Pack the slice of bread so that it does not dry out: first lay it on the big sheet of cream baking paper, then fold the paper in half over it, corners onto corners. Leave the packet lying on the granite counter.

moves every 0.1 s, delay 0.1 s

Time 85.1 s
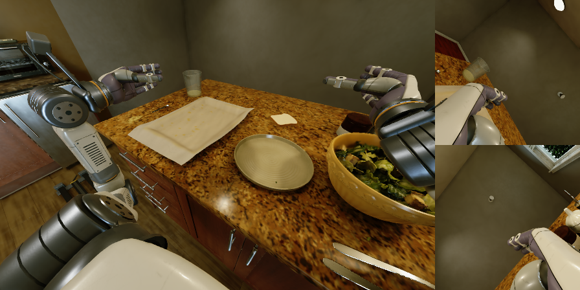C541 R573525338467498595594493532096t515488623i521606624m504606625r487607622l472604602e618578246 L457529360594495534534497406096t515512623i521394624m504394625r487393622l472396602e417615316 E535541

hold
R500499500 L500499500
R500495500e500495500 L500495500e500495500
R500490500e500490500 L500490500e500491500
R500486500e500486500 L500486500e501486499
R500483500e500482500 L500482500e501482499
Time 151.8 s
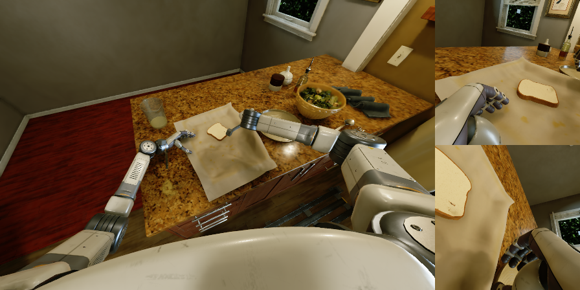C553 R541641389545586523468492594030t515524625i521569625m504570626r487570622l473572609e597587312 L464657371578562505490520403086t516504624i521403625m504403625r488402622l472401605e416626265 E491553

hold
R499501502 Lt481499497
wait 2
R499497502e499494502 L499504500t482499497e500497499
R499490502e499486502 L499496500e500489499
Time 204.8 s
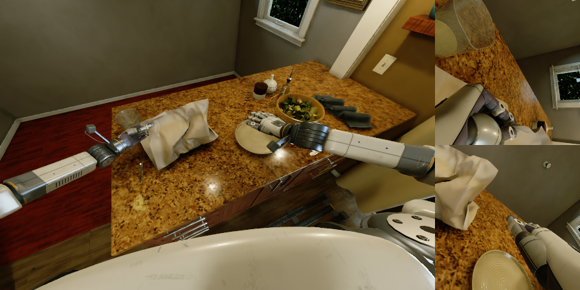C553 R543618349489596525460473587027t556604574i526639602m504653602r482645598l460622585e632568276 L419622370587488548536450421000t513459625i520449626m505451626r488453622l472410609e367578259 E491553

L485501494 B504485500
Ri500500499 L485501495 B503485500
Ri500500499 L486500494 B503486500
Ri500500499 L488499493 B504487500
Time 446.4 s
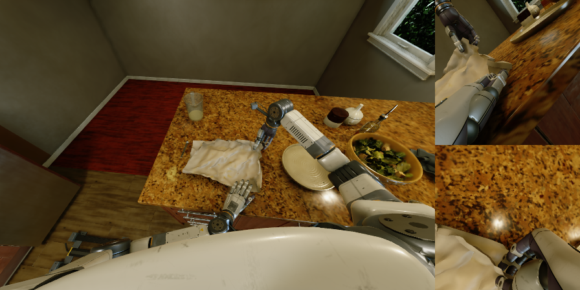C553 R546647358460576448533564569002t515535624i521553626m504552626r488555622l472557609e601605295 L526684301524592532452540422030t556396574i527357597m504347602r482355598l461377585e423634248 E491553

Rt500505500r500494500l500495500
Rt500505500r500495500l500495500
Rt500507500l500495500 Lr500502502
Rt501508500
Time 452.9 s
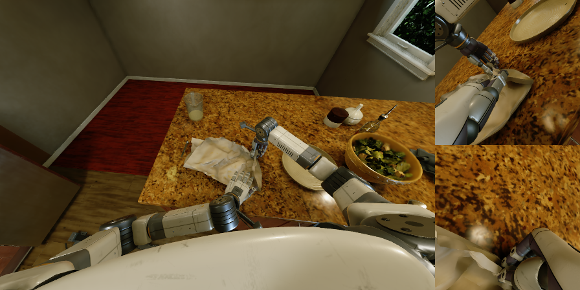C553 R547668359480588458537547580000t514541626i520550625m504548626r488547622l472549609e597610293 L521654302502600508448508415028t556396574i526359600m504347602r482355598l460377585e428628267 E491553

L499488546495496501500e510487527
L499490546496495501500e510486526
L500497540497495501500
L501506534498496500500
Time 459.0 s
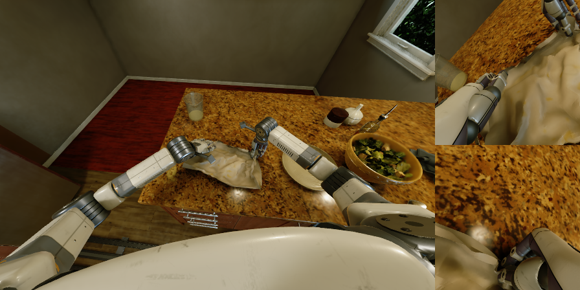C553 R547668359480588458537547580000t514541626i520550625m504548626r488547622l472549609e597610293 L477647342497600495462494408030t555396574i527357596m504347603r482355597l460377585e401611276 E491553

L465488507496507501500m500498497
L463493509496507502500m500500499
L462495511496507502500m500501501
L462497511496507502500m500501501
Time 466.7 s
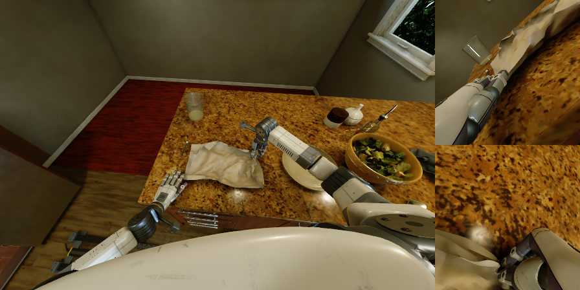C553 R547668360480588458537547580000t514541626i520550625m504548626r488547622l472549609e597610293 L450673310507594533475534409029t556396574i526358599m504346601r482355598l460378585e384613215 E491553

L510474519503502498500
L514473526506502497500
L516473528507501497500i500499498
L516474529507501498500
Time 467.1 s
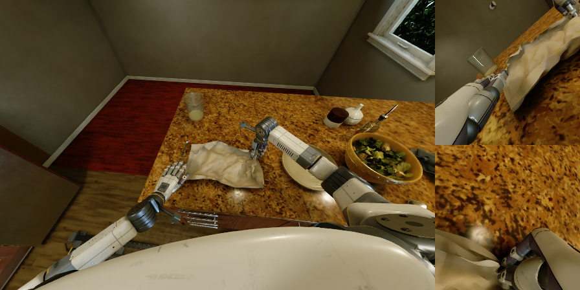C553 R547668359480588458537547580000t514541626i520550625m504547626r488547622l472549609e597610293 L456662319511591539474540412030t556396574i527356597m504347602r482355598l460378585e385615222 E491553

L516474530508502498500
L516474530508502497500i500499498
R501505499 L516474529508502497500
L516474529508502497500e509506522
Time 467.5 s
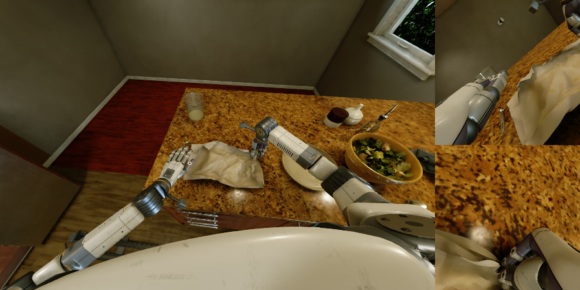C553 R547668359480588458537547580000t514541626i520550625m504548626r488547622l472549609e597610293 L462650331515586549473551418029t556396574i526358600m504347602r482355598l460378585e389619230 E491553

L516474529508502497500e509505524
L515475529507501497500
L516475529507501497500
L515475528507501497500
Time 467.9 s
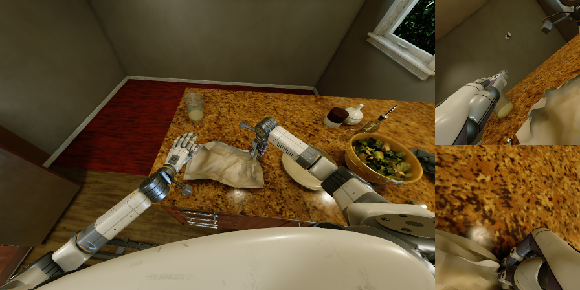C553 R547668359480588458537547580000t514541626i520550625m504548626r488547622l472549609e597610293 L469639344520579557474561425029t556396574i526359600m504347602r482355598l460378585e393621241 E491553

L513479525507502498500
L510484519505501498500
L506492510503500499500
hold
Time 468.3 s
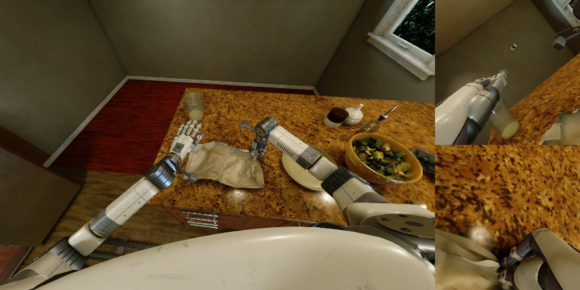C553 R547668359480588458537547580000t514541626i520550625m504547626r488547622l472549609e597610293 L474632352523574563475567430029t556396574i526359600m504347602r482355598l460378585e397623247 E491553

hold
L500501501
Lt501500500i500501501
Lt514512507i497507507m499513511r500503503
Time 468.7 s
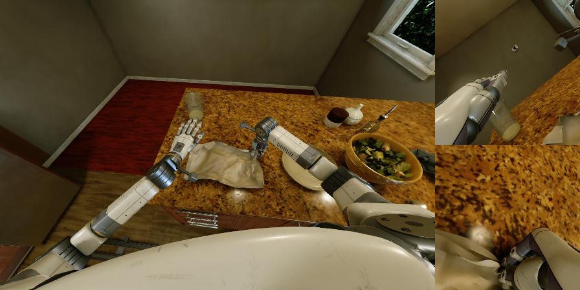C553 R547668359480588458537547580000t514541626i520550625m504548626r488547622l472549609e597610293 L474632352523574563475567430028t556396574i526359601m504347602r482355598l460378585e398623247 E491553

Lt522539525i493518515m499556524r502534521l501512511
Lt509568541i491527518m500596502r505583513l508550518
Lt470587543i492526514m502589465r507596472l517578494
Lt441581526m503551450r506566451l516566465
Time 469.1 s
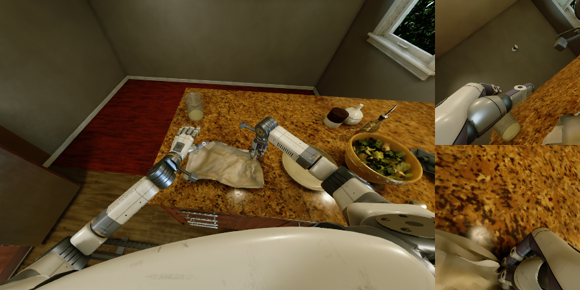C553 R547668359480588458537547580000t514541626i520550625m504548626r488547622l472549609e597610293 L474632352523574563475567430030t568460615i517389622m504442608r487438610l462432603e398623247 E491553

Lr503522457l517530458
Lt471525498
Lt491509498r500500493l501500493
Lt496503499l501500498
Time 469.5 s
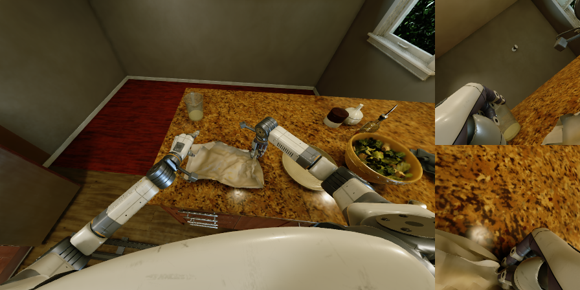C553 R547668359480588458537547580000t514541626i520550625m504548626r488547622l472549609e597610293 L474632352523574563475567430069t517511623i515399625m506456575r490460567l478461561e398623247 E491553

hold
L502503501t499492501i500507500l500500499
L506509500503499499500t499488501i500511500
L511515499506498498500t500487501i500511500
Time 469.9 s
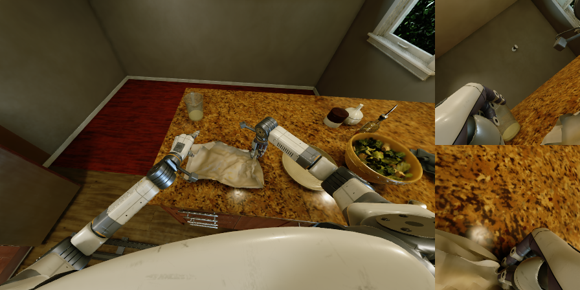C553 R547668359480588458537547580000t514541626i520550625m504547626r488547622l472549609e597610293 L475633351523573564475568431059t515505624i515406626m506456575r490460566l479461560e400625245 E491553

L514518498507498498500t500488500i500511500
L514519498506497498500t500488500i500512500
L512519499506497498500t500488500i500512500
L510518501506498498500t500488500i500510500
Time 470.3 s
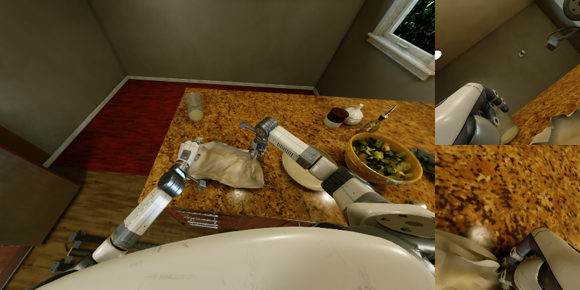C553 R547668359480588458537547580000t514541626i520550625m504548626r488547622l472549609e597610293 L480641351523566572480575437037t515490624i515420625m506456575r490460566l479461560e416634234 E491553

L508517503505498499500t500491500i500505500
L506515504503498499500t500499500i500504500m500500499
L505514505503499499500i500501500
L505514506503499499500t500499500i500504500
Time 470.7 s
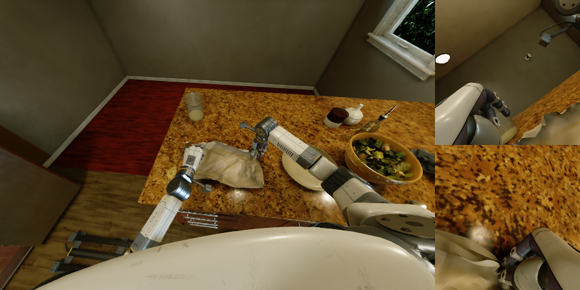C553 R547668359480588458537547580000t514541626i520550625m504548626r488547622l472549609e597610293 L482647352522561576483579442028t515484625i515426626m506456574r490460566l479461560e434638227 E491553

L505515507503498499500t501490499i501509499m500500498r500499498l500500498
L505513507t500499500i500500499m500500501r500499500l501500500
L505510507502499500500t500499500i500497500m500500501r500500501
L503507508t499502500l500500501
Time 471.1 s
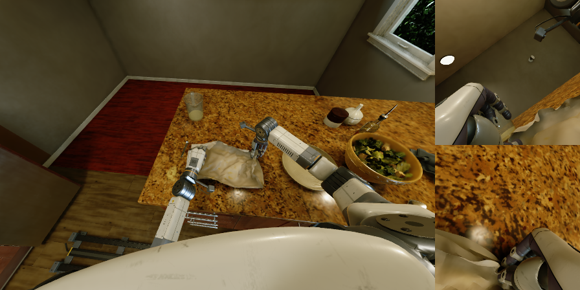C553 R546668359480588458537547580000t514541626i520550625m504548626r488547622l472549609e597610293 L484652355521558579485582444024t515481624i516428625m506456574r490460565l479461559e451637225 E491553

L503504509
L502503510
L503503510e501500509
L503503510e500500510
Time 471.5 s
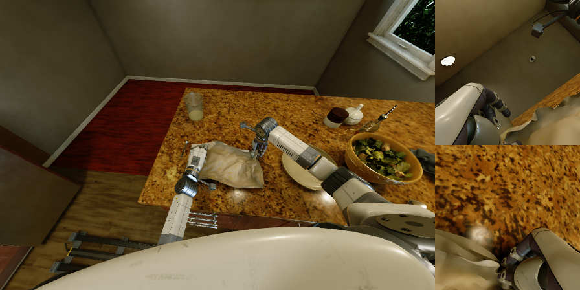C553 R547668359480588458537547580000t514541626i520550625m504548626r488547622l472549609e597610293 L486653358521557579485582445024t515481624i516426625m506456574r490460566l478461560e455637228 E491553

L503503510e500500510
L502503510e502500509
L503503510e502500509
L503503510e502499509
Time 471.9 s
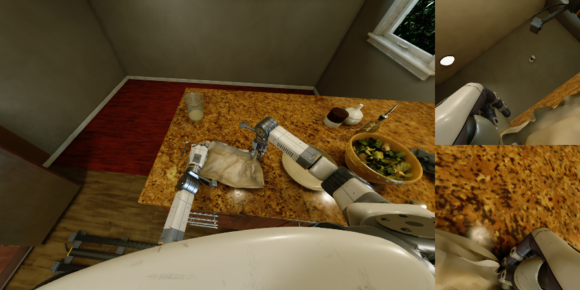C553 R547668359480588458537547580000t514541626i520550625m504548626r488547622l472549609e597610293 L487654362521557579485582445024t515481624i516426625m506456574r490460566l478461560e455637232 E491553

L503503509e502499509
L502502508e502499508
L501502505e501500505
Le500500502
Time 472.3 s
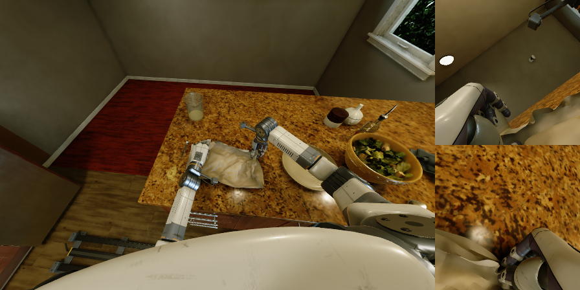C553 R547668359480588458537547580000t514541626i520550625m504547626r488547622l472549609e597610293 L487655365521557579485582445024t515481624i516426625m506456574r490460566l478461560e456637235 E491553

hold
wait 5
Lt500495500i499505500
hold
Lt500495500i500505500
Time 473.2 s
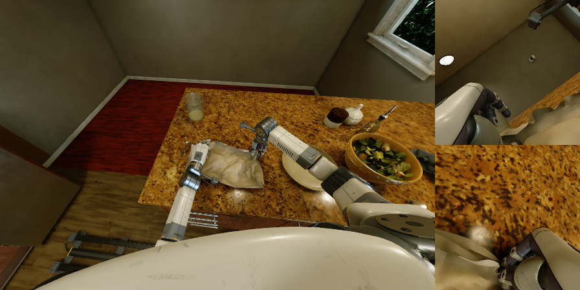C553 R547668359480588458537547580000t514541626i520550625m504548626r488547622l472549609e597610293 L487655365521557579485582445020t515477624i515430625m506456574r490460566l478461560e456637235 E491553

Lt500496500i500506500
Lt500496500
Li500505500
Lt500496500i500506500
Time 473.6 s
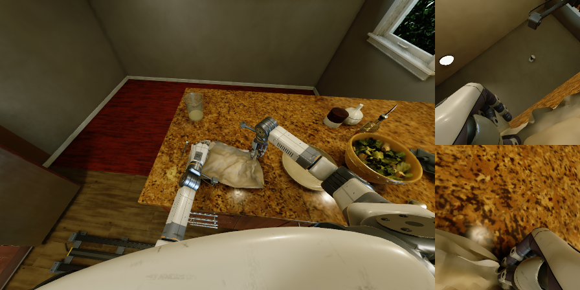C553 R547668359480588458537547580000t514541626i520550625m504548626r488547622l472549609e597610293 L487655365521557579485582445012t515473624i515435626m506456574r490460566l478461560e456637235 E491553

Lt500496500i501506500
Lt500496500i501506500
Lt500496500i501506500
Lt500496500i501506500
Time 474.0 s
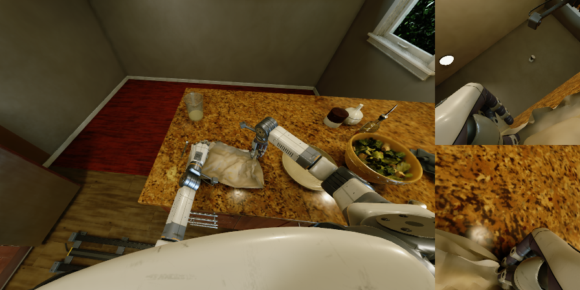C553 R547668359480588458537547580000t514541626i520550625m504548626r488547622l472549609e597610293 L487655365521557579485582445004t515468624i516442626m506456574r490460566l478461560e456637235 E491553

Lt500496500i501506500
Lt499496500i500505499
Lt500496500
Lt500496500i501505498
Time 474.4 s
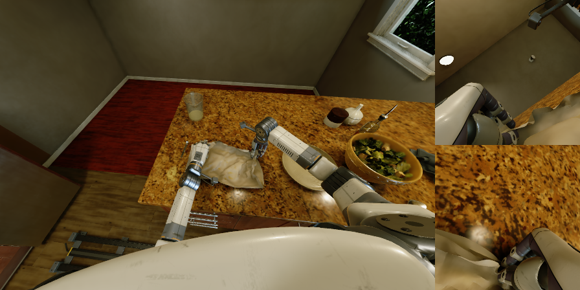C553 R547668359480588458537547580000t514541626i520550625m504548626r488547622l472549609e597610293 L487655365521557579485582445000t515464624i517449625m506456574r490460566l478461560e456637235 E491553

Lt500495500
Lt500495500i500503500
Lt500494500
Lt500492499
Li501504499
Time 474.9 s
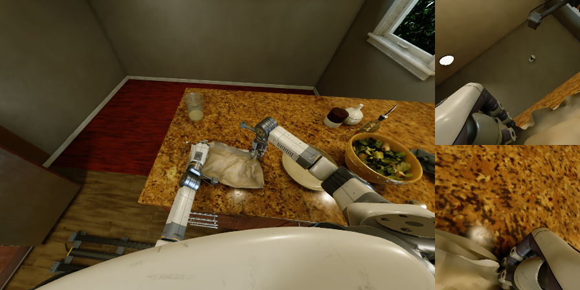C553 R547668359480588458537547580000t514541626i520550625m504548626r488547622l472549609e597610293 L487655365521557579485582445000t514461626i517448626m506456574r490460566l478461560e456637235 E491553

Li501502499
Lt501490496i501508497m500500499r500500499l501500499
Lt502485494i502514495m500500497r500500497l501500497
Lt502481494i502516494
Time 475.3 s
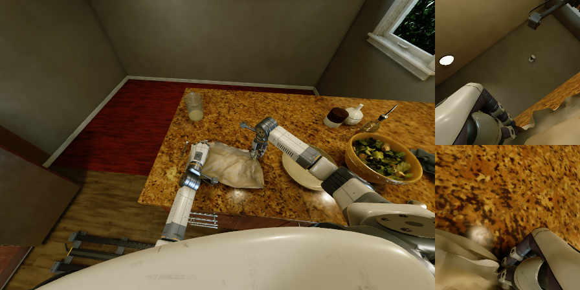C553 R547668359480588458537547580000t514541626i520550625m504548626r488547622l472549609e597610293 L487655365521557579485582445000t514461626i517449625m506456574r490460566l479461559e456637235 E491553

Lm500500497r500500497l501500497
L500500502m500500497r500500497l501500497
L499497504495497500500m500500497r500500497
L498493506489494501500m500500497r500500497l500500498
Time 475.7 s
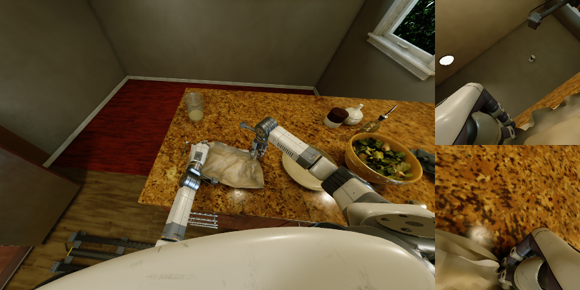C553 R547668359480588458537547580000t514541626i520550625m504548626r488547622l472549609e597610293 L487655365521558579485581444000t514460626i517449625m506456570r490460561l479461555e455637235 E491553

L497489508485491502500m500500497r500500497l500500498e459502519
L495489508484490503500m500500497l500499498e461499527
L495491508483490502500m500500497r500499498l500499498e476496528
L495493508483490502500m500500497e486494529
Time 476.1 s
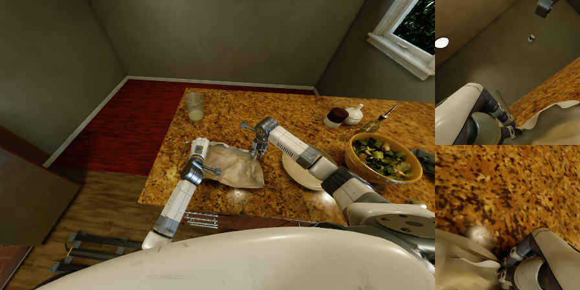C553 R547668359480588458537547580000t514541626i520550625m504548626r488547622l472549609e597610293 L485651367510574567491568427000t514460626i517449625m506456566r491460558l479460553e441637245 E491553

L495496508483490501500m500499498l500499499e488492532
L493499509483490500500m500499498r499499499e488490534
L491501509483489499500t503481494l500499499e489488535
L491503509483489498500r500499499l500499499e490486535
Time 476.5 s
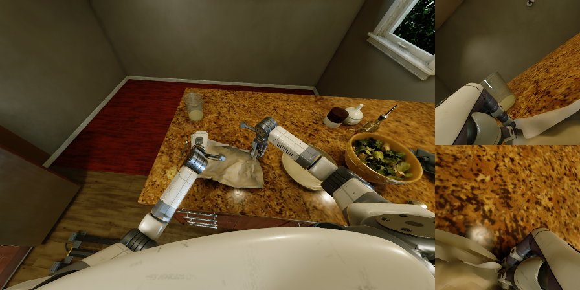C553 R547668359480588458537547580000t514541626i520550625m504548626r488547622l472549609e597610293 L482650370501588548503548412000t513461626i517449625m506455563r490459557l479459552e436633259 E491553

L491503509483489498500r500498499e494485533
L491503509483490498500e503486528
L491502509484490498500e504485528
L490503509484490498500e504484528
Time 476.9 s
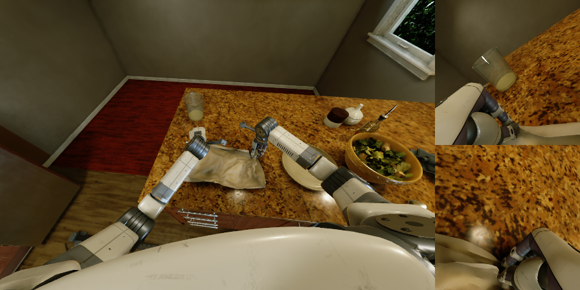C553 R546668359480588458537547580000t514541626i520550625m504548626r488547622l472549609e597610293 L479652372499597525519525405000t513461626i517449625m506455562r490457556l478458551e436627272 E491553

L490503509485490499500e507485525
L491503508487491499500
L494502505492494499500
L497501502496498500500t504479493
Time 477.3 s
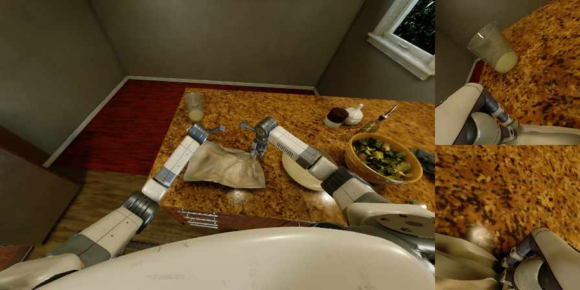C553 R546668359479588458537547580000t514541626i520550625m504548626r488547622l472549609e597610293 L475653374499600505532505405000t512462626i517450625m506455562r490457556l478458551e439621280 E491553

hold
hold
hold
L499501502
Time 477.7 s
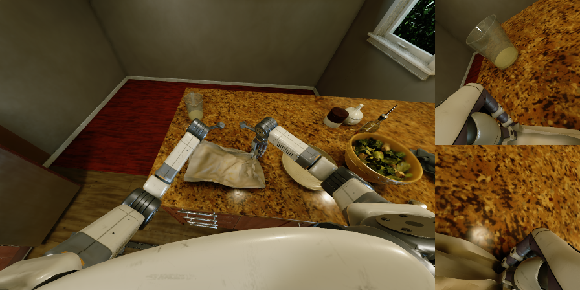C553 R546668359479588458537547580000t514541626i520550625m504548626r488547622l472549609e597610293 L475653374499600503532503405000t510459625i517452625m506455562r490457556l478458551e439621280 E491553

hold
hold
hold
hold
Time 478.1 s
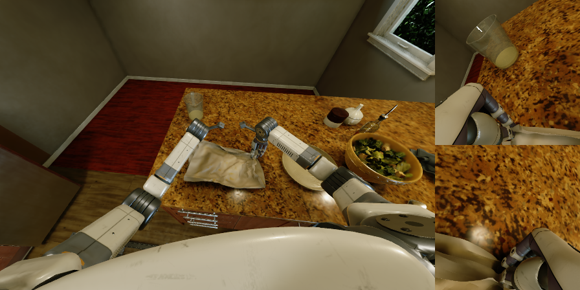C553 R546668359479588458537547580000t514541626i520550625m504548626r488547622l472549609e597610293 L475653374499600503532503405000t510459625i517452624m506455562r490457556l478458551e439621280 E491553

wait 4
L499502496498499499500
L497505491495498498500
L496507489493497497500
L496508491492497497500
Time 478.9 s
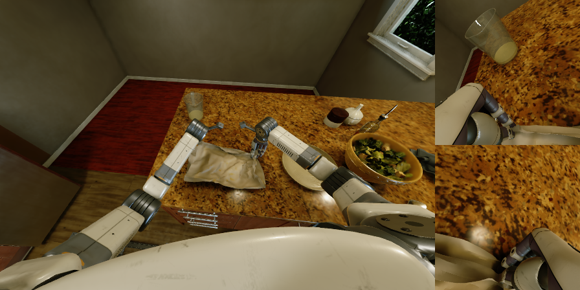C553 R546668359479588458537547580000t514541626i520550625m504548626r488547622l472549609e597610293 L474654371501600497535497406000t510459625i517452624m506455562r490457556l478458551e439622279 E491553

L497510494493498497500
L497511496493498498500
L497512497494498498500
L498511498495498498500
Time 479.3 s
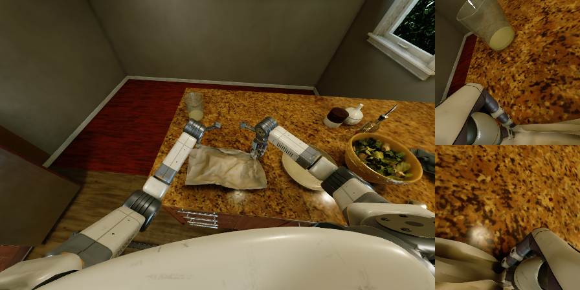C553 R546668359479588458537547580000t514541626i520550625m504548626r488547622l472549609e597610293 L473658368505599487538486408000t509458625i517452624m506455562r490457556l478458551e440622279 E491553

L498508499496499498500
hold
hold
hold
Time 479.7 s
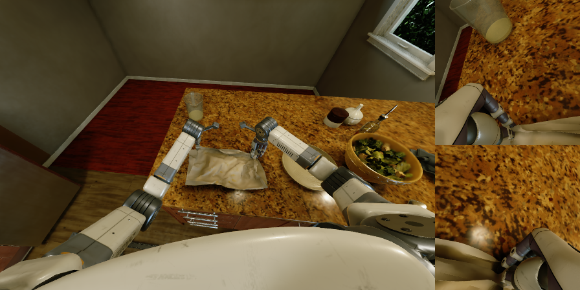C553 R546668359479588458537547580000t514541626i520550625m504548626r488547622l472549609e597610293 L472660367507598484538482409000t509458625i517452624m506455562r490457556l478458551e440622279 E491553

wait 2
L499505500499499500500
L498509499498498500500
L497510499498498500500
L497509499498498499500
L497509499i502512495
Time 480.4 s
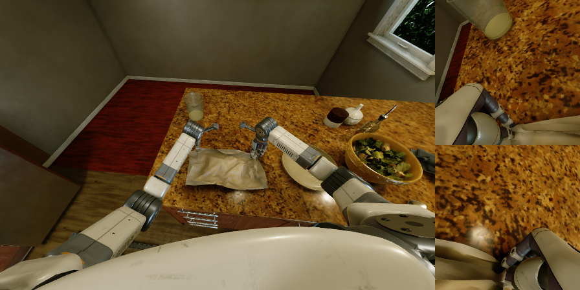C553 R546668359479588458537547580000t514541626i520550625m504548626r488547622l472549609e597610293 L472663366508598482540480411000t509458625i517452624m506455562r490457556l478458551e441622279 E491553

L497509500
L497508501
L497508501
L497508501
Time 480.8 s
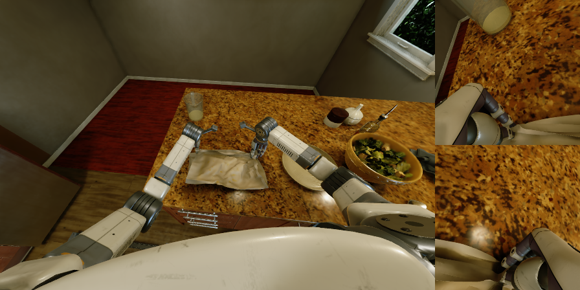C553 R546668359479588458537547580000t514541626i520550625m504548626r488547622l472549609e597610293 L471667366509598481541479411000t509458625i518453624m506455562r490457556l478458551e440623278 E491553

L497508501
hold
hold
hold
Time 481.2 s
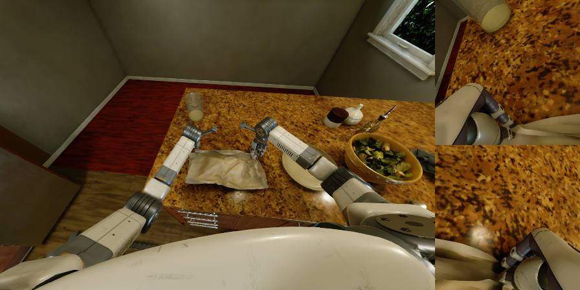C553 R546668360479588458537547580000t514541626i520550625m504548626r488547622l472549609e597610293 L471668366509598482541480411000t509459625i518454624m506455562r490457556l478458551e440623278 E491553

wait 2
Rt502519493i500490496m500495497
Rt502516495i500492497m500496498
Rt502514495i500493497
Rt501513496i499494498 L498504500
Rt501512496m501497498
Rt501511496i499495498
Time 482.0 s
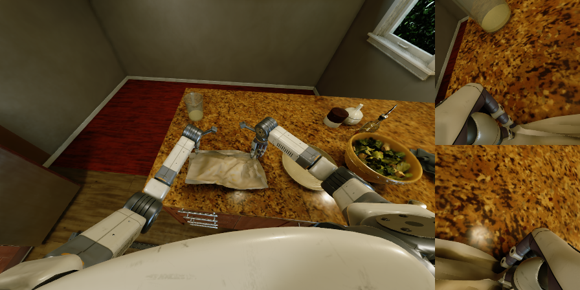C553 R546668359479588458537547580000t515540626i522549625m503547626r488547622l472549609e597610293 L471668366509598482541480411000t509459625i518454624m506455562r490457556l478458551e440623278 E491553

Rt501511497
Rm500498499
hold
Rt501512497i499497499
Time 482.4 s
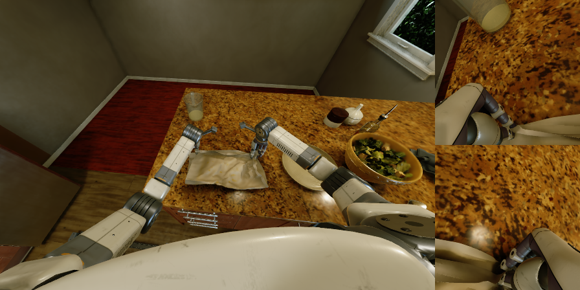C553 R546668359479588458537547580000t514538626i521548625m504547625r488547622l472549609e597610293 L471668366509598482541480411000t509459625i518454624m506455562r490457556l478458551e440623278 E491553

hold
L498502500t507477492i502514493
L497497499t508475491i503517492
Ri500497499 L497493499t508475491
L496491500
L494492500
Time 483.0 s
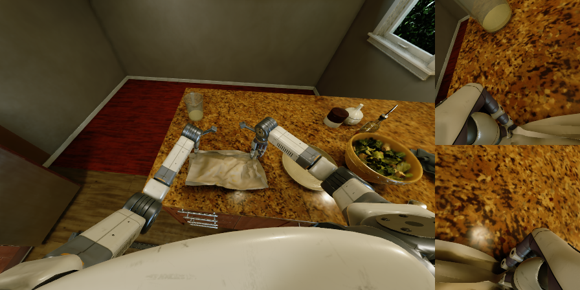C553 R546668359480588458537547580000t514539626i521548625m504547626r488547622l472549609e597610292 L470666365509598481541479411000t508450622i519463620m506454562r490457556l478458551e440623278 E491553

L494495499t509484494i501507496
L493498499
L493500499
L493500499
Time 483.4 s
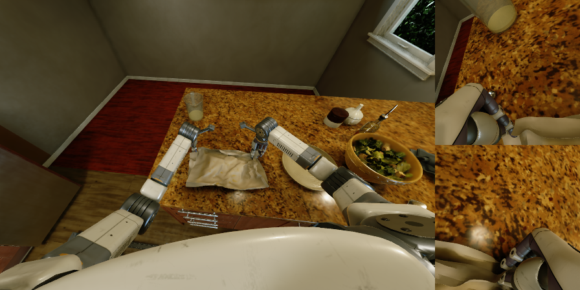C553 R547668359480588458537547580000t514539626i521548625m504547626r488547622l472549609e597610292 L467664365509598481541479411000t507449622i519464620m506454562r490457556l478458551e437623277 E491553

L493500499
L494500499t508508502i498485506m500502502r500500501l500500502
Lt507508502m500503506r500502505l501501504
L499500500t507508501m500503508r500502507l501502506
